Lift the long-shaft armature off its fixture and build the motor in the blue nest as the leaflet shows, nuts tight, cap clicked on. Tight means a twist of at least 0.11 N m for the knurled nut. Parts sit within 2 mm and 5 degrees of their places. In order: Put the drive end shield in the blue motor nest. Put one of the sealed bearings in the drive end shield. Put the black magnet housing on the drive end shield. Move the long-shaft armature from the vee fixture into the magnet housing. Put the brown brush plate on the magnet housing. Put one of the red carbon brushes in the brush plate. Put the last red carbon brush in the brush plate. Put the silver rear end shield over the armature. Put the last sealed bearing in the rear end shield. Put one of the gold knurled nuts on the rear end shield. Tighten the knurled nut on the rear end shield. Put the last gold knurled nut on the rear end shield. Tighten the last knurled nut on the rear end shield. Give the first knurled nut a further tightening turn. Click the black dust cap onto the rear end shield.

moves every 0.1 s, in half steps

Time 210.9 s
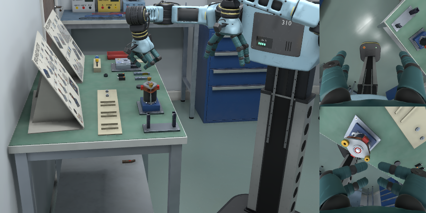C524 R489625634513597521418499557017t519484609i519517609m481517609r481483609e506584694 L557597576500600500420500560112t519566631i519434631m481434631r481566631e626560548

R506496508502366499500i500499500
R506496508502366499500
R505496507501370497500
R506496508501378497500
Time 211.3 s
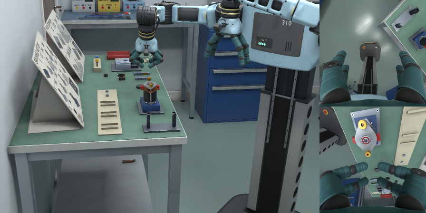C524 R489625635496597525401499489016t519484609i519516609m481516609r481484609e507583695 L557597576500600500420500560112t519566631i519434631m481434631r481566631e626560548

R505498507502396499500
R505504507502424499500
R503508503500452500500
R503510501
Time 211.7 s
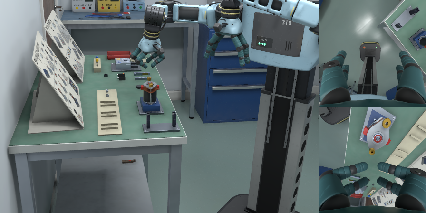C524 R489626636485597522417500444016t519484609i519516609m481516610r481484609e508582699 L557596576500600500420500560112t519566631i519434631m481434631r481566631e626560548

hold
R504504500
hold
hold
